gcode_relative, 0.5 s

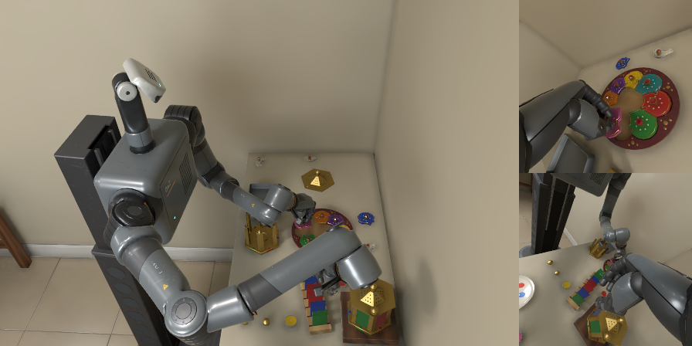R 561 -190 1086, 0 0 -100, -50 87 0, 21, tips 17 28 124, 25 66 125, 6 65 124, -13 40 66. L 448 213 860, -6 8 -99, -60 -80 -3, 4, tips 17 -36 123, 24 -55 124, 6 -58 124, -14 -43 56. Base. Camera 591 -847 2050, -19 72 -67, 98 20 -6

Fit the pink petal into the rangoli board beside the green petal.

T1 G91 G1 X0.0 Y0.0 Z0.0 A0.0 B0.0 C0.0 S21.5
T2 G91 G1 X-1.9 Y4.6 Z-21.7 A0.0 B-0.1 C1.9 S0.0
T2 M100 (middle) 0.0 0.6 -1.2
